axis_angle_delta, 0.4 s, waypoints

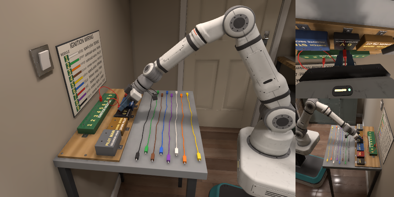R 709 125 910, 61 32 -72, -47 88 0, 11. Base. Camera 279 785 1350, 36 -81 -46, -92 -39 -4

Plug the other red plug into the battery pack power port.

position: 0.0 0.0 -2.4; rotation: -0.29 0.96 -0.01 2.7; gripper: 0.0
base: 0.0 0.0 0.0
